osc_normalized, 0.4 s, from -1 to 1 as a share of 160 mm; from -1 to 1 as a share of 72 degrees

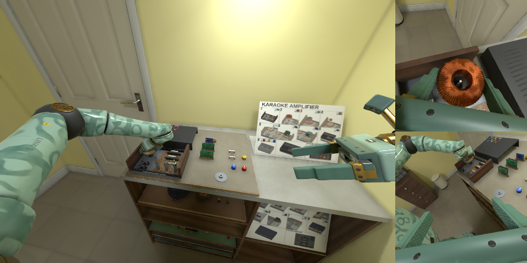R 436 -92 1170, 3 87 -50, 94 -20 -29, 110. L 568 473 934, 21 66 -72, 95 -31 0, 79. Base. Head 22 33. Camera 154 34 1384, 78 31 -54, 37 -93 0

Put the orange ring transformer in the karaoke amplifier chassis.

[0.000, 0.000, 0.000, 0.000, 0.000, 0.000, -1.00, -0.004, 0.001, -0.213, -0.003, 0.002, -0.006, -0.25, 0.000, 0.000, 0.000, 0.000, 0.000]
